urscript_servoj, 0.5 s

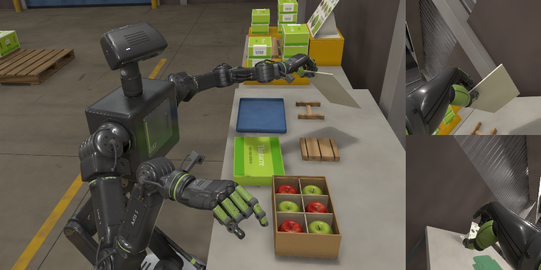R joints 38 39 11 123 23 -78 17, 531 -399 1188, 74 -16 -65, 63 -14 76, 38, tips 15 10 125, 15 83 125, 6 44 75, -10 40 66, -21 39 59. L joints 48 75 -32 119 2 -92 74, 498 522 1151, 50 57 -65, -37 -53 -76, 0, tips 16 -41 123, 21 -56 125, 5 -55 124, -12 -53 121, -27 -54 110. Torso joints 392. Base. Camera 683 -902 1693, -37 78 -50, 92 40 -5
servoj([0.6596, 0.6805, 0.1943, 2.1548, 0.3999, -1.3562, 0.3002]) # right
rq_move(154) # right
set_thumb([0.015, 0.010, 0.125]) # right
set_index([0.015, 0.083, 0.125]) # right
set_middle([0.006, 0.044, 0.075]) # right
set_ring([-0.010, 0.040, 0.066]) # right
set_little([-0.021, 0.039, 0.059]) # right
servoj([0.8426, 1.3046, -0.5665, 2.0819, 0.0355, -1.5984, 1.2915]) # left
rq_move(255) # left
set_thumb([0.016, -0.041, 0.123]) # left
set_index([0.021, -0.056, 0.125]) # left
set_middle([0.005, -0.055, 0.124]) # left
set_ring([-0.012, -0.053, 0.121]) # left
set_little([-0.027, -0.054, 0.110]) # left
set_torso([0.392])
set_base([0.000, 0.000, 0.0000])

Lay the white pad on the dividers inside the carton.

servoj([0.6603, 0.6800, 0.1932, 2.1534, 0.3989, -1.3553, 0.2999]) # right
rq_move(155) # right
set_index([0.015, 0.083, 0.126]) # right
servoj([0.7064, 1.4712, -0.5350, 2.2234, 0.1250, -1.2519, 1.4376]) # left
set_thumb([0.015, -0.050, 0.120]) # left
set_index([0.020, -0.046, 0.121]) # left
set_middle([0.005, -0.051, 0.122]) # left
set_ring([-0.012, -0.050, 0.120]) # left
set_base([0.000, 0.000, -0.0002])
